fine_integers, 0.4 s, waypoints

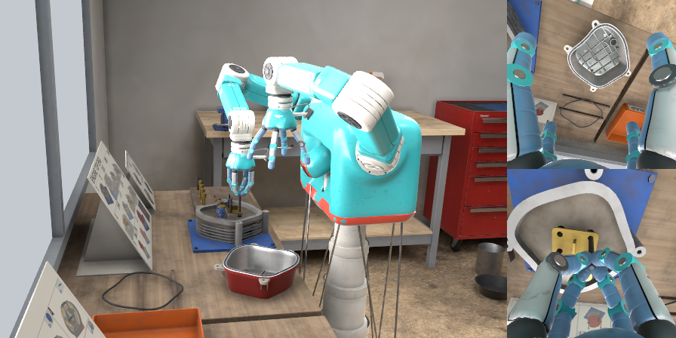R 352 -19 968, 0 1 -100, 60 80 1, 1, tips 0 -7 123, 8 0 123, 0 8 123, -7 0 123. L 299 240 1140, -1 1 -100, -90 43 1, 126, tips 0 73 123, 73 0 123, 0 -73 123, -73 0 123. Base. Camera 600 1528 1469, -18 -95 -26, -98 17 3
35208,-1878,96811,-9919,-29780,-127,145,0,-725,12283,765,0,12280,0,760,12318,-740,0,12289,29905,24031,113964,16774,-26537,-129,12610,0,7272,12312,7281,0,12308,0,-7280,12308,-7281,0,12308,0,0,0

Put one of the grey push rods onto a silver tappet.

35241,-1840,95820,-9916,-29788,-129,0,0,321,11676,-738,-100,11378,0,-837,11323,858,-100,11290,29907,24031,113962,16774,-26538,-129,12610,0,7274,12311,7282,0,12307,0,-7280,12308,-7281,0,12307,0,-2,-3
